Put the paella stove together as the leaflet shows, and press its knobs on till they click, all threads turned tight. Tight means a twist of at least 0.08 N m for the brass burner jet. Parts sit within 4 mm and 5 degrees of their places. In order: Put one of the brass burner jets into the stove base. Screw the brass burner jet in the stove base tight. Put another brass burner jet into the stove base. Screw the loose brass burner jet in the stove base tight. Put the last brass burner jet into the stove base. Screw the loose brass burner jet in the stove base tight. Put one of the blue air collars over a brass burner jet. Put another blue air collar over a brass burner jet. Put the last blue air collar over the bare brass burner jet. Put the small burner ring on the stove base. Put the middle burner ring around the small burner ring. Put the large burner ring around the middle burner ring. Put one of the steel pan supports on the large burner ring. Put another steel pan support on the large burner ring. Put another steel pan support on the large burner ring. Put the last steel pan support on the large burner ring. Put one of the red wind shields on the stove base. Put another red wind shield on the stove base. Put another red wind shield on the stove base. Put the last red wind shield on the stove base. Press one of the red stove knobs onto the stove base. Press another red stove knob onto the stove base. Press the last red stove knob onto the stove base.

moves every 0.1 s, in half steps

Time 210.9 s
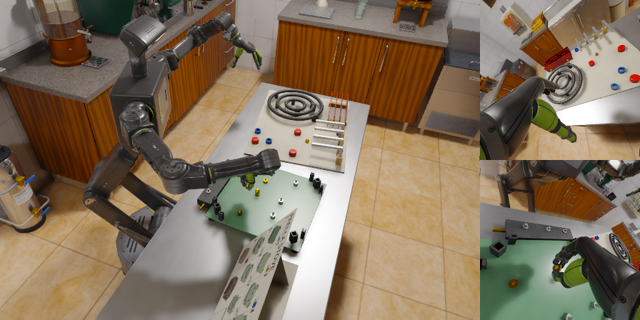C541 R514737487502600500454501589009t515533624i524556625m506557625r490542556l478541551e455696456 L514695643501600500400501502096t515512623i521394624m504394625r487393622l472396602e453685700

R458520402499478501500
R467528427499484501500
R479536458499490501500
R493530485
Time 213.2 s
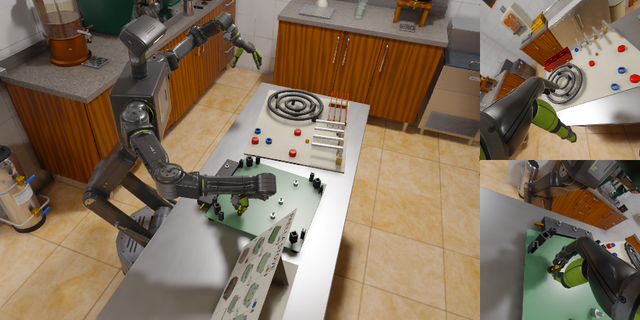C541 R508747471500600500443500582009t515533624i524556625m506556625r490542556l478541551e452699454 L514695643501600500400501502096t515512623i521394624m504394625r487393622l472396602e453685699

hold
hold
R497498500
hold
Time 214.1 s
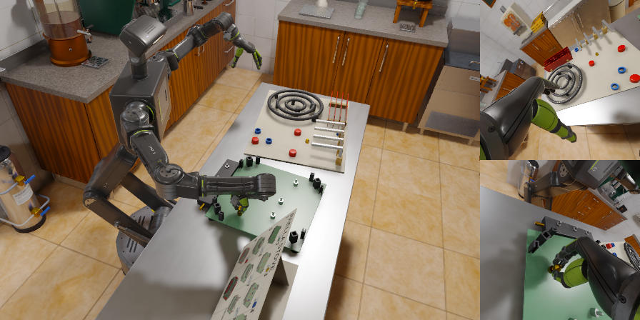C541 R508747471501600501443500582009t515533624i524556625m506557625r490542556l478541551e451699453 L514695643501600500400501502096t515512623i521394624m504394625r487393622l472396602e453685699

R494500497
hold
R499500501
R499502501t500508498i499497499m500496499r500501500
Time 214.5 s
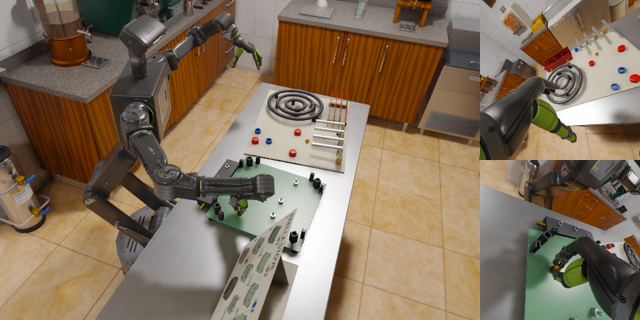C541 R508748470502600501443500582009t515533624i524556625m506557625r490542556l478541551e450699453 L514695643501600500400501502096t515512623i521394624m504394625r487393622l472396602e453685699

R499504501
R497506500
R497508500
R499498501t501510497i499496499
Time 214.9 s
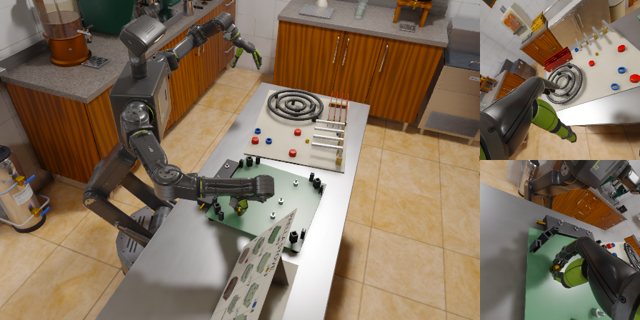C541 R508749471502600501443501582009t515532624i524556625m506557625r490543556l478541551e451699453 L514695643501600500400501502096t515512623i521394624m504394625r487393622l472396602e453685699

R497496500t501511497m500495498
Ri499495499
hold
R497498500
hold
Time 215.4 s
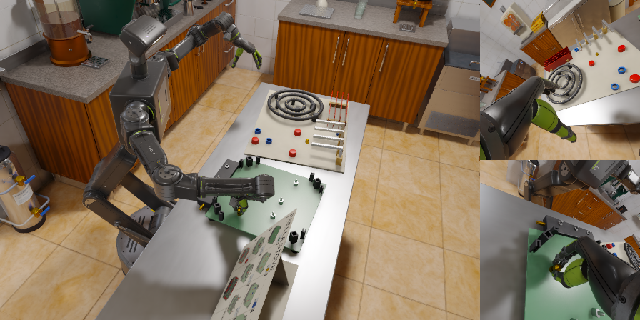C541 R508748471502600501443500582009t515532624i524556626m506557626r490543556l478541551e451699453 L514695643501600500400501502096t515512623i521394624m504394625r487393622l472396602e453685699

Rt501511497
R497498500499520501500t502517494i498493497m500492496
R496498502497550503500t502518494i498492497m499491496
R496500502497580503500t502519493i498492496
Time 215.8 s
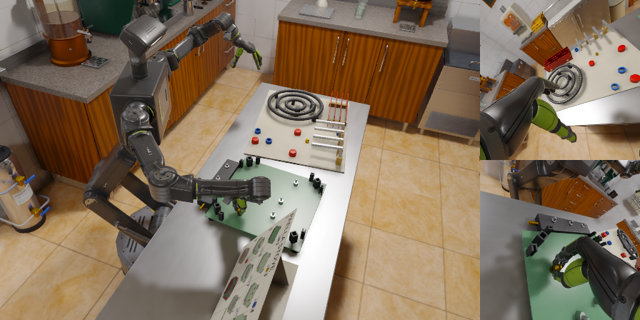C541 R508748471501600499465501594008t515533624i524555625m506557625r490543556l478541551e447700451 L514696643501600500400501502096t515512623i521394624m504394625r487393622l472396602e453685699

R496498502499600501500t503520493i498491496m499490495
R496498502500610500500
R496498502500612500500i498492497
R496498502500610500500
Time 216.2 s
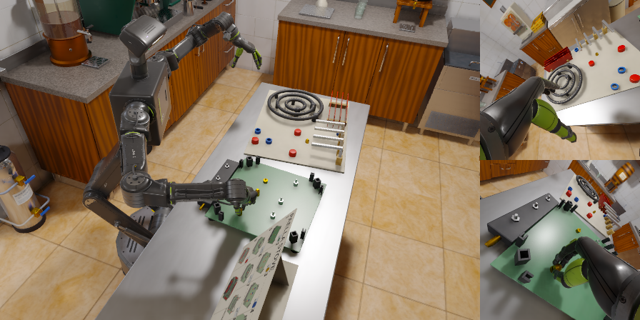C541 R508749471500600499542501591007t514534624i524555625m506557625r490543556l478541551e429699444 L514695643501600500400501502096t515512623i521394624m504394625r487393622l472396602e453685700

R496498502501604499500
R494498503500596497500
R494498503500588497500
R494498503500582500500
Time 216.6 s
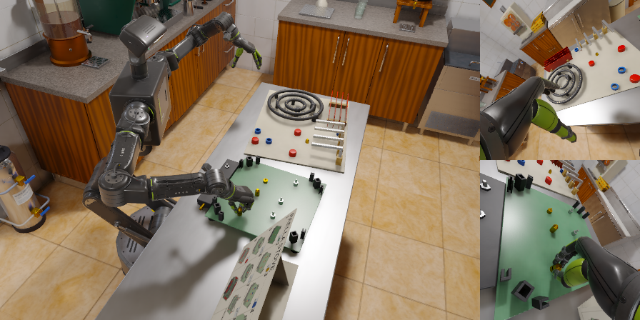C541 R508749471501600499590500543007t515535624i524556625m506558626r490543556l478541551e414696442 L514695643501600500400501502096t515512623i521394624m504394625r487393622l472396602e453685699

R494498503500578500500
R494498503500578500500t503518494i497490496m500488495
R494498503500578500500
R496498502500582500500
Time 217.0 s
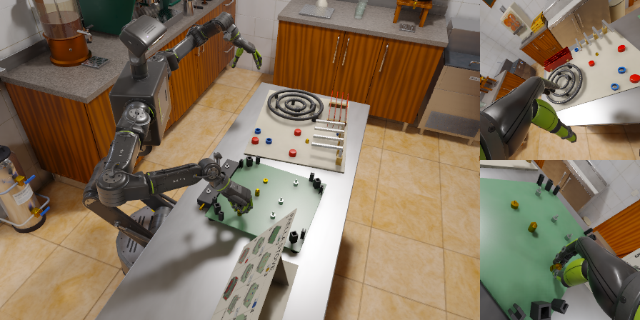C541 R508749471501600500599499487008t515535624i524557626m506558626r490543556l478541551e412695442 L514695643501600500400501502096t515512623i521394624m504394625r487393622l472396602e453685699

R496498502500590500500
R496498502500600500500e572512506
R496498502499606501500
R496498502499610501500e609512525
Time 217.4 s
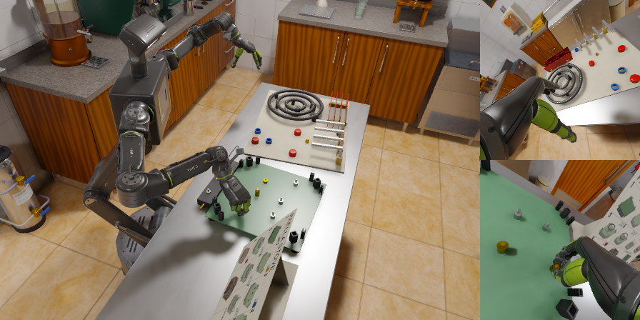C541 R508748471501600500564500423008t516535624i524557626m506557626r490543556l478541551e426698444 L514695643501600500400501502096t515512623i521394624m504394625r487393622l472396602e453684700

R496498502499614501500
R496498502499610501500
R494500503499598501500e583496535
R496500504500586503500t499518493i497488495m500490495e569460533 Le501498499
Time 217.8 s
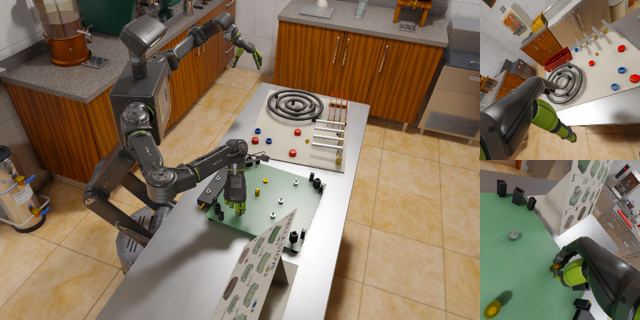C541 R508748471502600500493500400007t517535624i524557626m506556625r490543556l478541551e446699450 L514695643501600500400501502096t515512623i521394624m504394625r487393622l472396602e453685699

R494500503500590503500e563438535 Le499500501
R494500503500600503500e557440538
R494500503500598503500e550458537
R496500504501586501500e537472530
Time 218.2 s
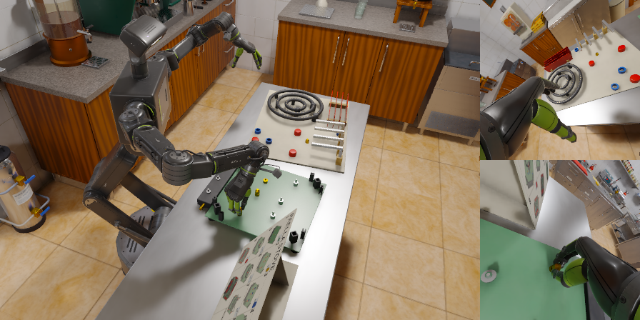C541 R508748470501600499430500429008t517534624i524557625m507556625r490543556l478541551e458688458 L514695643501600500400501502096t515512623i521394624m504394625r487393622l472396602e453685700

R496498504500558500500
hold
R496498502503504500500
R494498503503500500500t498519493i498489496m499492496
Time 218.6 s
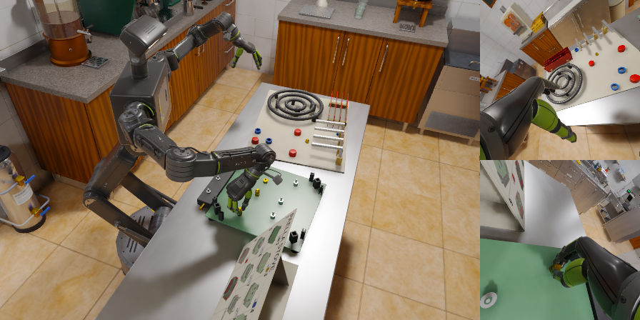C541 R508748470501600499418500443008t517533624i524556625m507556625r490543556l478541551e460687460 L514695643501600500400501502096t515512623i521394624m504394625r487393622l472396602e453685700

hold
Rt498518493i498490496
R497500503500498500500t499509497i499495498m500496498
R497500500500496500500t500499500i499500500m501500500e504492504
R499498501500478500500t500498500i499503500m500503500e497476503
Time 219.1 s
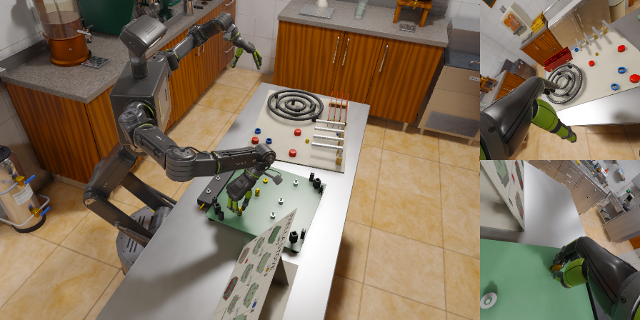C541 R508748470501600498418500443009t517532624i524556625m507556625r490543556l478541551e460686460 L514695643501600500400501502096t515512623i521394624m504394625r487393622l472396602e453685700

R499500501501450499500t500496500i500505500m500505500e490466499
R499500501501422499500t499493500i500510500m500512500r500499502l500499501
R499498501501402499500t498494500i500510500m499512500r500497504l500499503e464484477
R497498500500390500500t498499500i500506500m499506500r500498506l501497504
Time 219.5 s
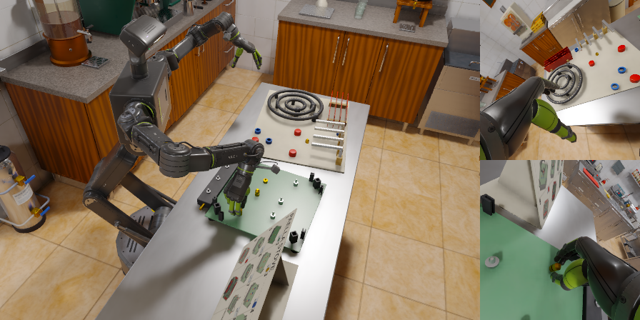C541 R508748471501600499458500409026t516526624i524566625m507567625r490541558l478541552e455681457 L514695643501600500400501502096t515512623i521394624m504394625r487393622l472396602e453685700

R497496500500386500500i500501500m499500500r500499503l501499505
R496498502500386500500m500498500r500500502
R497498503501384499500i500499500r500500502l500500503
R499498501501386499500i500499500
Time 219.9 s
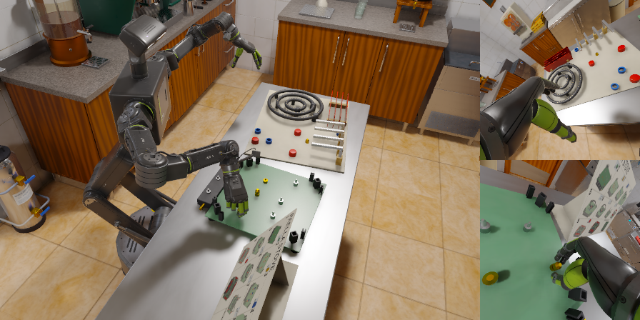C541 R508748471501600500541499409025t515527624i524567625m506567625r490540562l479539557e438684447 L514695643501600500400501502096t515512623i521394624m504394625r487393622l472396602e453685700

R497498500501386499500r500500502l500500502
R497496500501392499500r500500502
R499496499500404497500r500500502
R499498499501410499500
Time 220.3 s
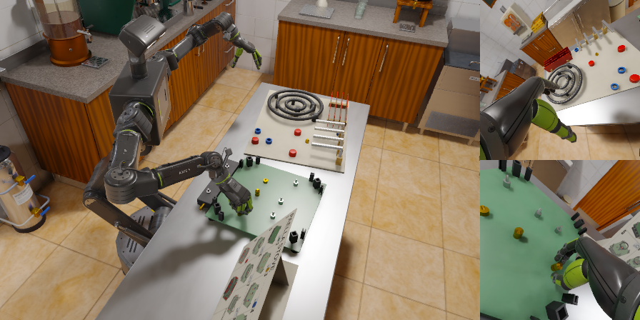C541 R508749471500600499594499466025t515527624i524567625m506567625r490540565l478539559e417694442 L513695643501600500400501502096t515512623i521394624m504394625r487393622l472396602e453685700

R499498499501416499500r500500501
R500498500501420499500
R500498500501422499500
R499498499501422499500
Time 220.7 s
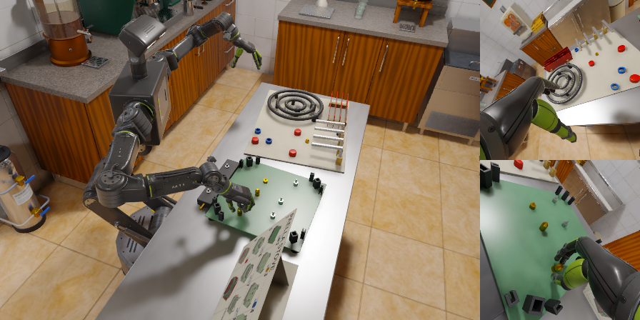C541 R508749471500600499597500525025t515527624i524567625m506567625r490540566l478539559e412696442 L514695643501600500400501502096t515512623i521394624m504394625r487393622l472396602e453685700

R499496499500420500500
R499496499500418500500
R500498500500412500500
R499498501501406499500
